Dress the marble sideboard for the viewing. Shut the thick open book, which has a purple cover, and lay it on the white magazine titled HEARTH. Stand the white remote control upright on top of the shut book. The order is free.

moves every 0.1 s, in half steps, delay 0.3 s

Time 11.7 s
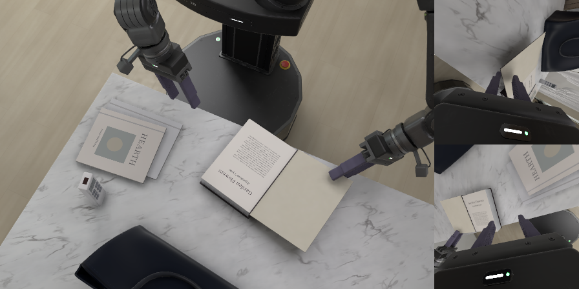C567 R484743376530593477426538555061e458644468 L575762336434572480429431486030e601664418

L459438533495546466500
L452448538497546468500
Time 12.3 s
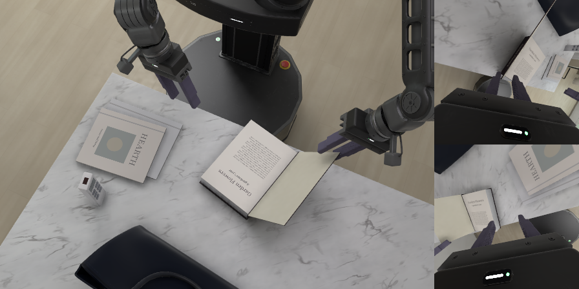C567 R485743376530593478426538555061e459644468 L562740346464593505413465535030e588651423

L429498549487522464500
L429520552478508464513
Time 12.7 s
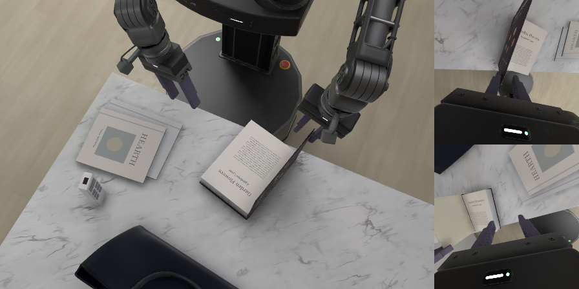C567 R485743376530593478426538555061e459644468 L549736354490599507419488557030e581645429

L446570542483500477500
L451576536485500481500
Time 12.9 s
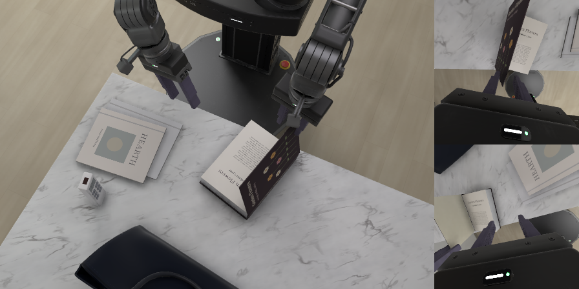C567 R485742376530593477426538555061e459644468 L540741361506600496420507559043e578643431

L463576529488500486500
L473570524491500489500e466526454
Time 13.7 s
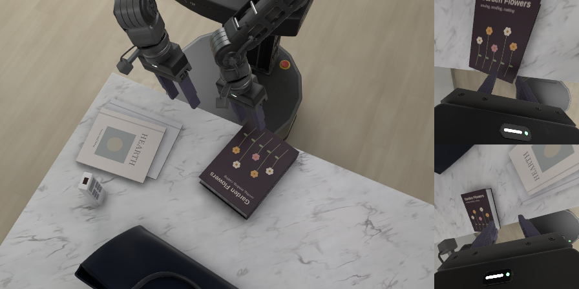C567 R485743375530593477426538555061e459645468 L525763371523596483423529557049e567648419

R568552451 L528504407535500548500
R571554448 L525502407534500546503
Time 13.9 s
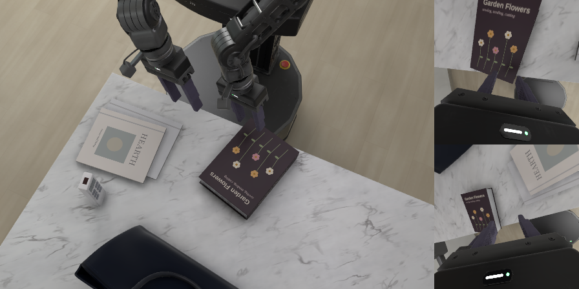C567 R490746372530593477426538555061e461647464 L526760366514599490421517559054e572649420

R568552451 L525504415529500542500
R561546456 L525508425526500537500
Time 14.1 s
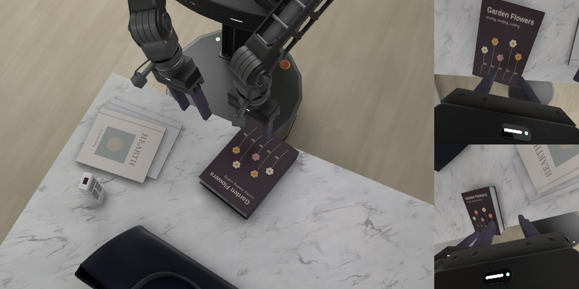C567 R495751368530593478426537556061e466651457 L529760358501600500420500559058e577654414

R545532468 L523514451515500522500
R527518482 L517518478
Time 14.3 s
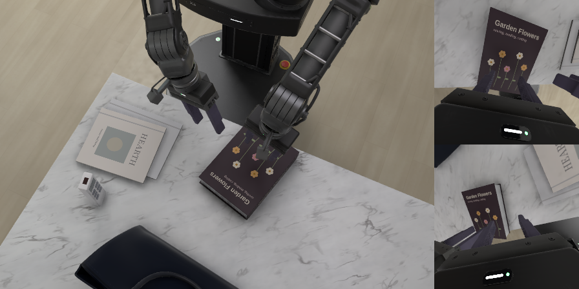C567 R505759361530593478426537556061e471657450 L532761345479597516422474557061e580664406

R510506495 L507510495
R501500501 L501502501
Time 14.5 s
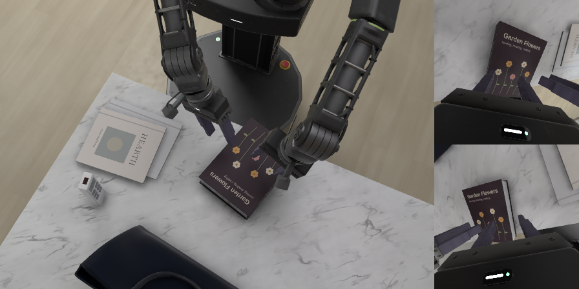C567 R510762357530593478426537556061e474661446 L535762339471593522425463555061e581673400

hold
hold
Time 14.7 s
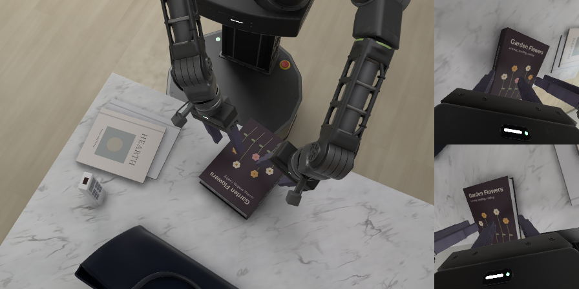C567 R512764356530593478426537555061e475663445 L537764338470593523426462555061e582674399

R499498501500502500500 L497498500500502500500
R499498501500504500500 L496498496500506500500
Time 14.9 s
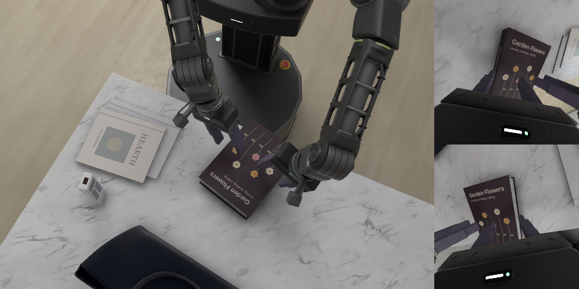C567 R512764356530593478426537555061e475663445 L537764338470593522425463555061e582674399

R499498501500506500500 L494498495500506500500
R497500503500506500500 L494500497500506500500
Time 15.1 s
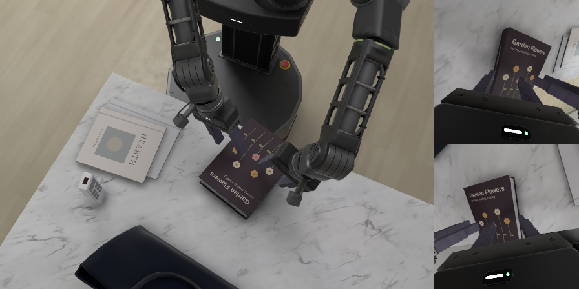C567 R512764355530593477426537556061e475663445 L537764337470593523426462556061e581674399

R500508503500504500500 L496508502
R503518500 L496516504
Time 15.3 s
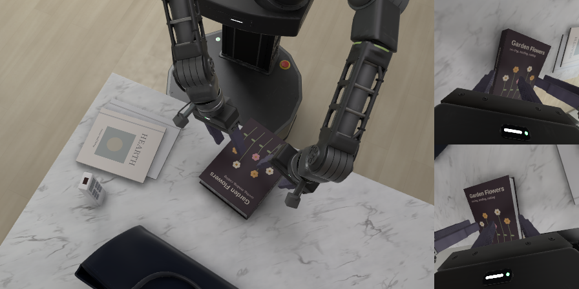C567 R512764355529593477428537558061e476662445 L536764336471593524428462558061e580676398

R506528497 L495526506
R507534498 L493532507
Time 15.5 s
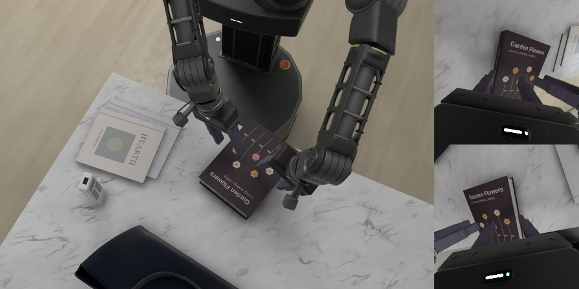C567 R512766355529593477428537559061e476663445 L535766336471593524428462559061e580677397

R510524495 L491526510
R510512492 L488514513
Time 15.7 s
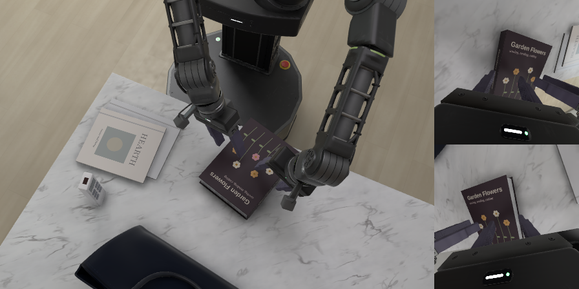C567 R513769355529593477428537559061e477664444 L535769337471593524428462558061e580677397

R510502492 L486502512
R512500492 L486498512
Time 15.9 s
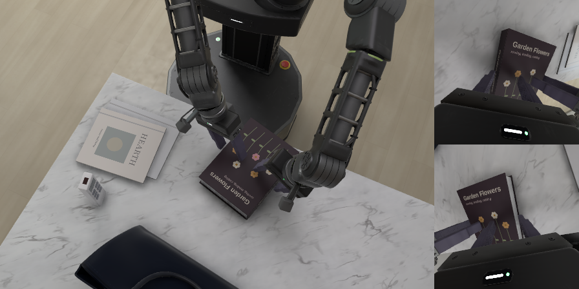C567 R514772354529593477428537559061e478667442 L534772338471593524428462558061e580678396

R515500489 L484498515
R518498489 L482498516
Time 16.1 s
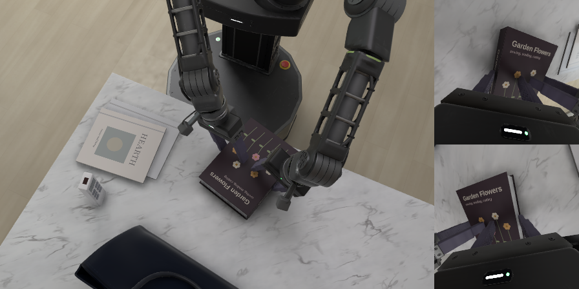C567 R514772353528593477428536559063e478668442 L533772338472593523428463559063e580678396

R518490489496500496507 L482490516
R517480491 L482480516504502504507
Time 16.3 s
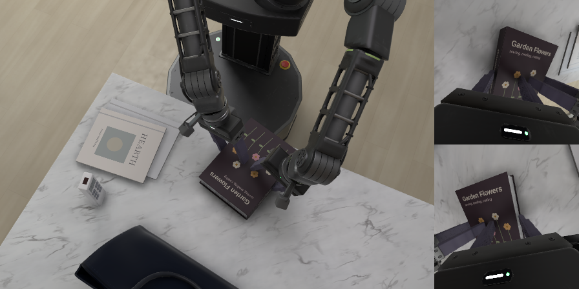C567 R514772353527594478428535560064e479668441 L533772338472593523427464559064e580677397

R517460491 L481462515503502506500
R515446492 L480452517
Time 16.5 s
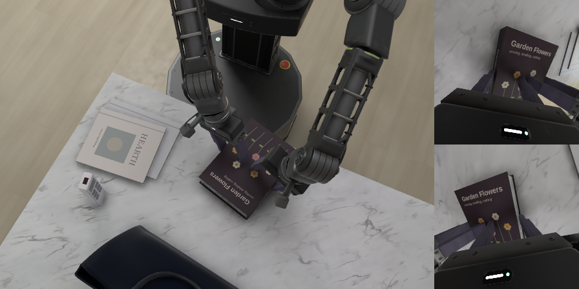C567 R515772353526594479427533560065e480669441 L534772338473594522427465559065e580676397

R514450494 L480456517
R514462491 L478468515
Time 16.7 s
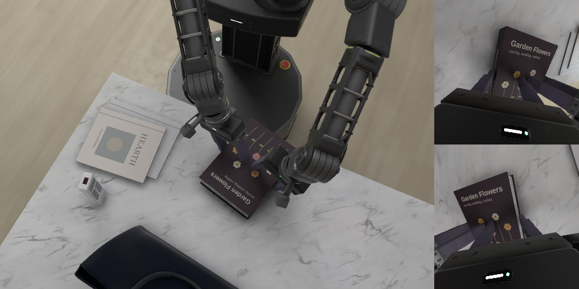C567 R515769353527594479427534560065e480668442 L534768338473594522427466559066e580675398

L479482514
R514482491493500493500
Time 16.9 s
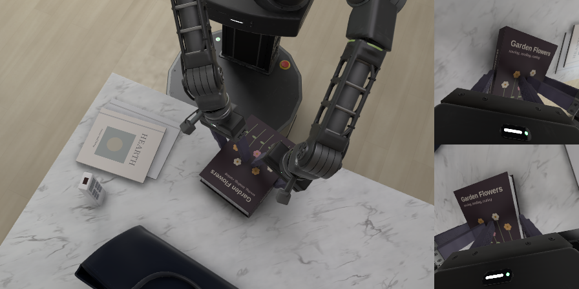C567 R515765353527594479427534560065e480666443 L534764338473594522427466559066e580673399

R515484492
hold
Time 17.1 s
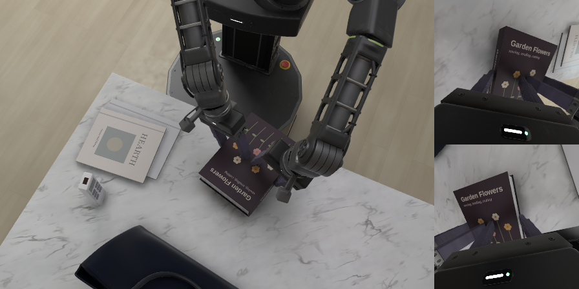C567 R515764353527594479427534560065e480666443 L533763338473594522427466559066e579672399

hold
hold
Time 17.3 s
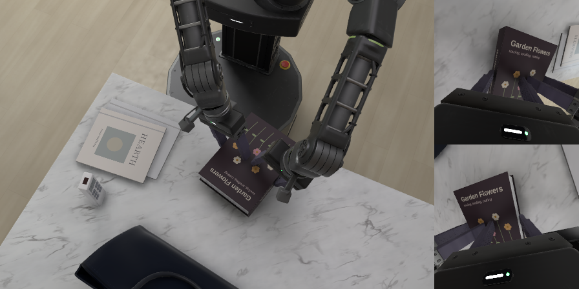C567 R515764353527594479428535560066e479665443 L533763338473594522427466559066e580672399

R505486494 L471492517
R493486496494498495500 L460492520505500507500
R473486500494496495500 L440494524505496507500e493504496
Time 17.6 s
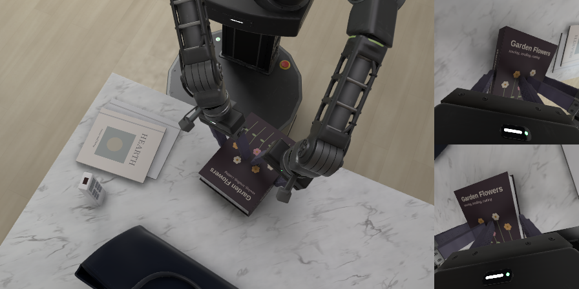C567 R515764353527594479428535560066e479665443 L533763338473594522427466559066e580672399

R455486502494494495500 L422494529504494504500e486502495
R435486506494490495500 L404492535504492504500
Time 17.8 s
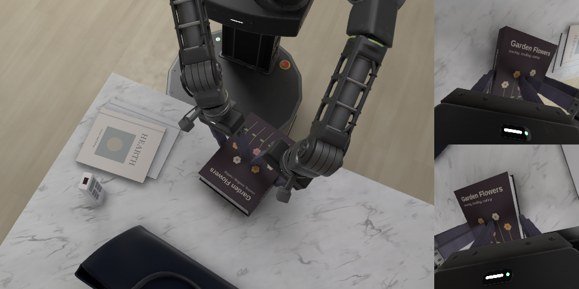C567 R513764353527594479427535559065e478665444 L532763339473594522427465559066e579672399

R421488510494488495500 L390490538503492506500
R414488511496490496500e447494508 L383492540505492507500
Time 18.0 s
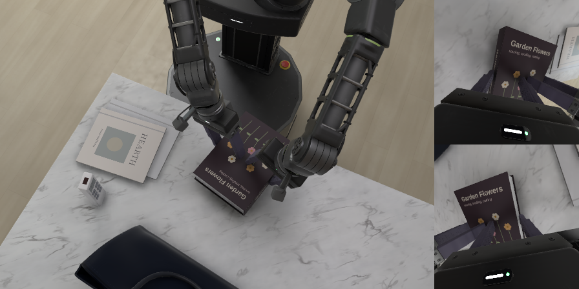C567 R506764354528594479426535557065e474663444 L525764340472594521425465556066e578672399

R414486511496490496500e448498510 L382490539505490507500
R416488510497488494500e444502509 L384490538502490507500
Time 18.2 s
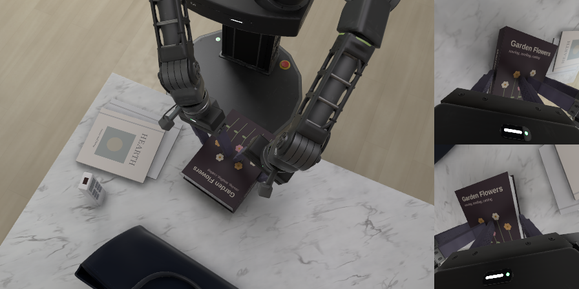C567 R496764356529594480423535553065e467662445 L515763343472594520422466553066e574670399

R414488511497488494500e445506507 L382490539502490507500
R413488513494488495500 L380490540503490506500
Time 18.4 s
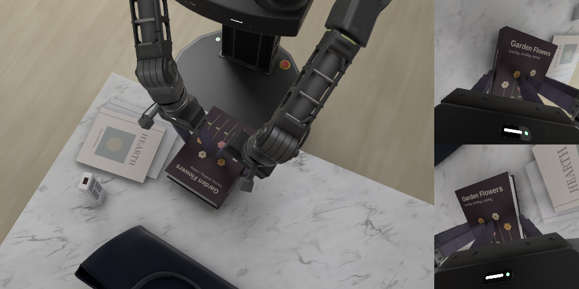C567 R487764357529594481421535551065e461662447 L507763345471594519421465550066e570670399

R414490514496488496500 L380490540503490506500
R416490513497488494500 L382490539502490507500
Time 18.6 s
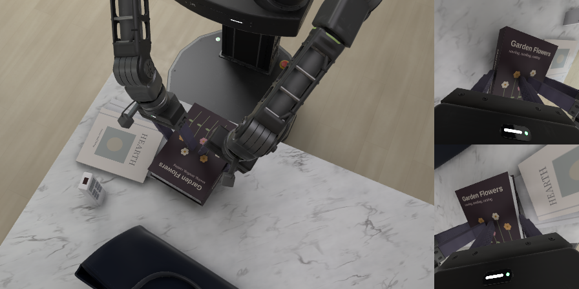C567 R476764359530594483419535548065e455662447 L497763347470594517419465547066e565670398

R417488511497488494500 L383490537502490507500
R419490513497488494500 L383490537502490507500
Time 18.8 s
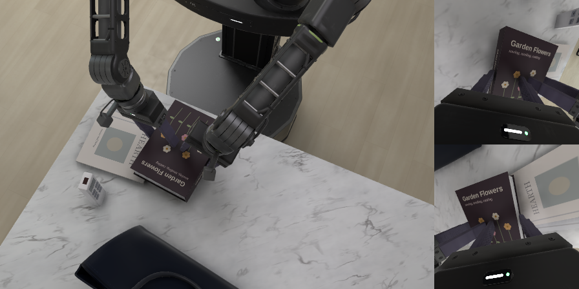C567 R464763361531594484417535544065e450663449 L485763350470594516416466543066e559670398

R420492514496488496500 L386490537502490507500
R433496512497490494500 L397492534502492507500
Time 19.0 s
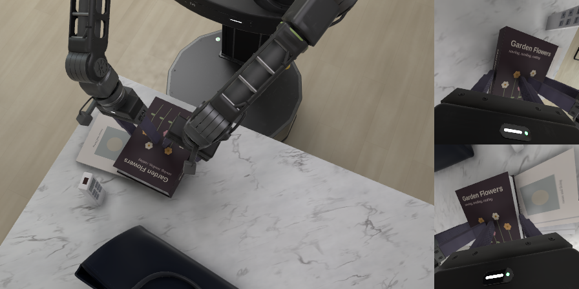C567 R450763363532594486415535539065e444665449 L472763354469594514414466538066e553671398

R449500508497492494500 L414496530502492507500
R478510504497494494500 L440506521
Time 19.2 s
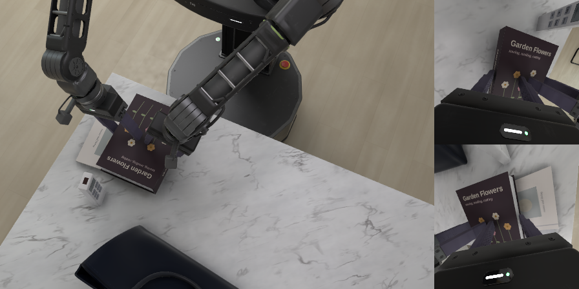C567 R442763365533594487414535536065e440667450 L464763356468594513413466535065e546672398

R503518500 L465514515
R517518496 L479516511
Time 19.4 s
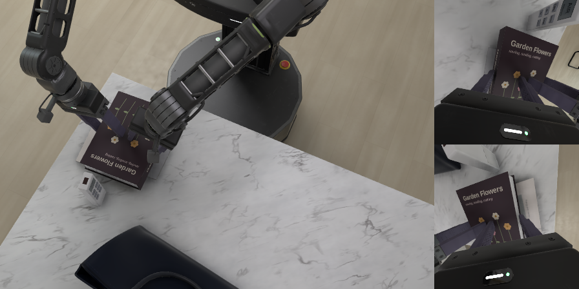C567 R433764366533594488413535533065e436670450 L455764358468594512412466532065e540674399

R521512495 L483510509
R521502495
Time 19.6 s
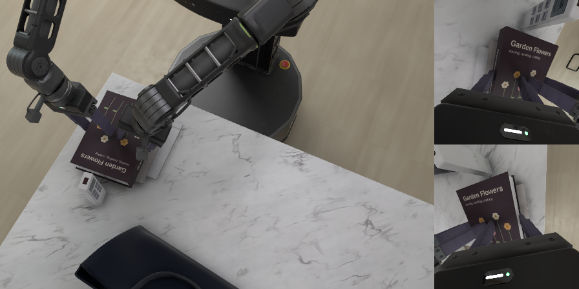C567 R429767367533594488412535532065e435672449 L451767359468594512411466531065e538676399

R522496496
L482494511
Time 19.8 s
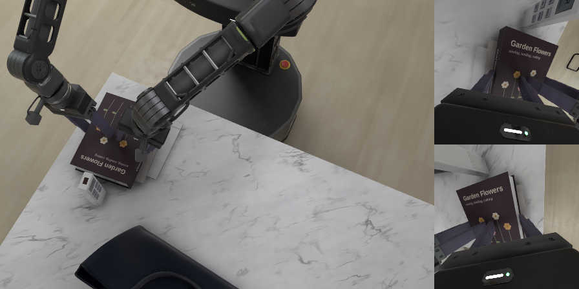C567 R428769367533594488412535532065e435673449 L451769359467594512412465531065e538677398

hold
R520496496 L485494511
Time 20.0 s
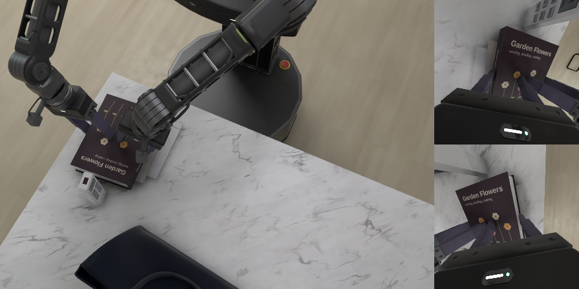C567 R428769367533594488412535532065e435673448 L451769359468594512411466531065e538677398

R510496501 L495494506
R502490504 L504488504
R495464506 L510464501
R492436503497500500508 L517436499
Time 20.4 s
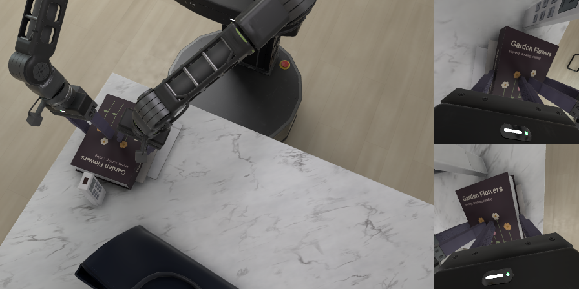C567 R428769367533594488412535532064e434673449 L451769359467594512412465531065e538677398

R495422485488500511500 L538428502
R502422459477502522506 L563432505e556458513
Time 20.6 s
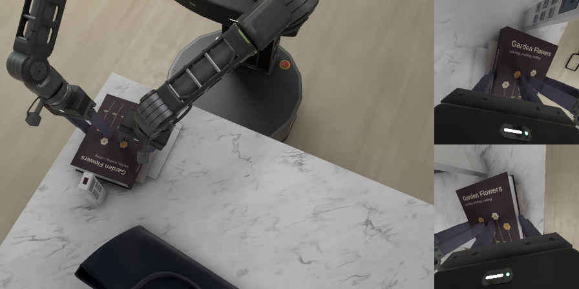C567 R428766367536593487413538531061e433672450 L452766359465593513413463531062e541675398

R507432439466504531500 L585448510
R510446426461504537500 L601464513
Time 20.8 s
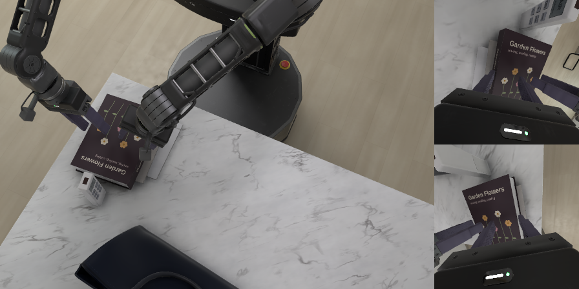C567 R427760367534593485412537530061e435668452 L454760359465593512413463531062e544670400

R510452423458504540500 L606472514
R510450423457504539495 L604474513
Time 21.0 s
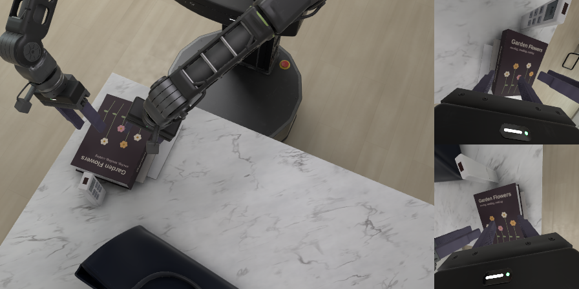C567 R428750359522593471408529527057e439661455 L465752360465593512413463531062e553665402

R509450427458504538500 L598474513
R508452434461504535500 L591476512
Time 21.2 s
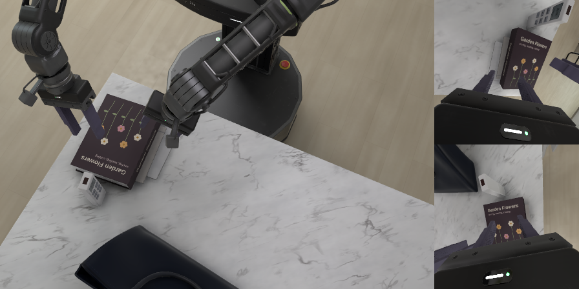C567 R429745350507590457405519524057e444656457 L476749361465593512413463531062e561659406

R506464452472504526500 L569482511
R504476471481502515500 L541488508
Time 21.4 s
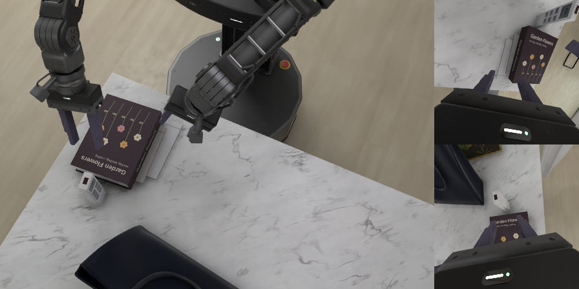C567 R429741344497584446404512523052e450653458 L485747362464593512413462531062e568655411

R501488487490500508500 L519494503
hold
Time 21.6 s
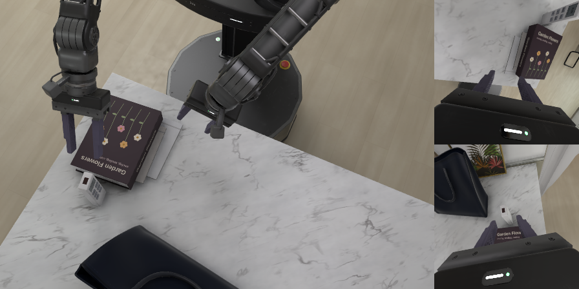C567 R431735336486574435403502524052e456652457 L496744364464593512413462531062e573652415

hold
hold
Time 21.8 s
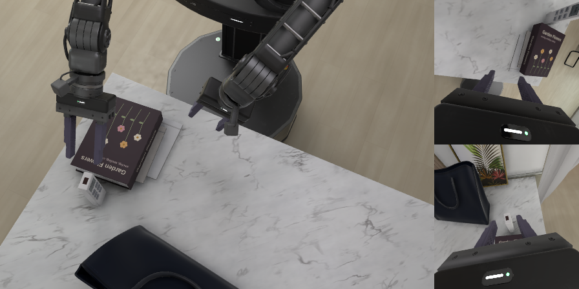C567 R431734334484571432403500524052e458652457 L498744364465593513413462531062e574652416

hold
hold
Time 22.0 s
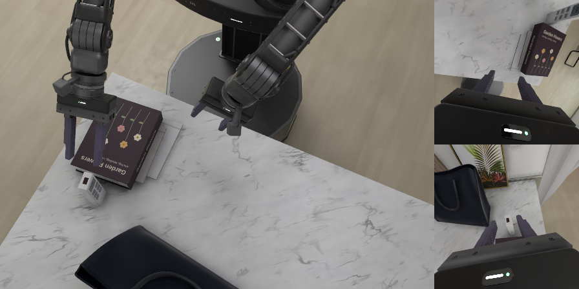C567 R431734334483571432403500524052e458652457 L498744364465593513413463531062e574652416

R497512494500500500496
R495526488500500500489
R493544478
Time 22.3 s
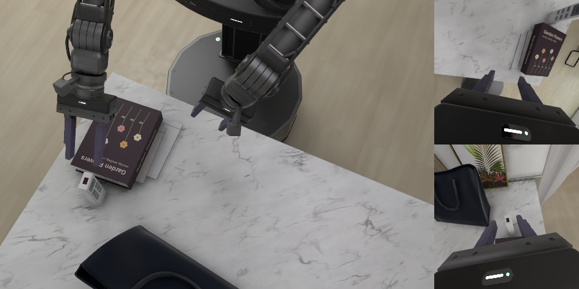C567 R431734334483571431403500524052e458652457 L498744364465593513413463531062e574652416

R493558472499500501483
R493554472
